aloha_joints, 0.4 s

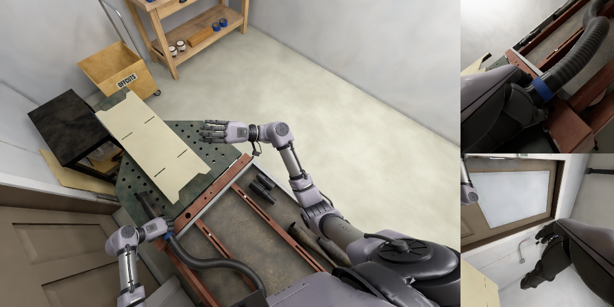R joints 9 13 105 104 -65 -102, 522 -82 1163, 60 71 -36, -26 60 75, 88, tips 15 -5 125, 25 98 126, 5 98 126, -15 98 122, -38 94 107. L joints -6 17 87 58 -83 -87, 313 265 813, -8 -7 -99, -14 99 -6, 22, tips 20 -26 122, 22 -65 123, 5 -61 124, -13 -67 121, -36 -87 110. Torso joints 624. Base. Camera 213 -24 1713, 36 -16 -92, -40 -91 0
[-0.104, 0.297, 1.517, 1.016, -1.445, -1.524, 0.23, 0.020, -0.026, 0.122, 0.022, -0.065, 0.123, 0.005, -0.061, 0.124, -0.013, -0.067, 0.121, -0.036, -0.087, 0.110, 0.161, 0.230, 1.840, 1.811, -1.137, -1.772, 0.92, 0.015, -0.005, 0.125, 0.025, 0.098, 0.126, 0.005, 0.098, 0.126, -0.015, 0.098, 0.122, -0.038, 0.094, 0.107, 0.624, 0.000, 0.000, 0.000]

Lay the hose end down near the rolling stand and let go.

[-0.104, 0.296, 1.514, 1.017, -1.444, -1.526, 0.72, 0.014, 0.002, 0.123, 0.024, -0.087, 0.125, 0.005, -0.086, 0.125, -0.014, -0.086, 0.122, -0.039, -0.101, 0.104, 0.160, 0.230, 1.841, 1.811, -1.137, -1.771, 0.91, 0.015, -0.005, 0.125, 0.025, 0.097, 0.126, 0.005, 0.098, 0.126, -0.015, 0.098, 0.122, -0.038, 0.096, 0.106, 0.624, 0.000, 0.000, 0.000]
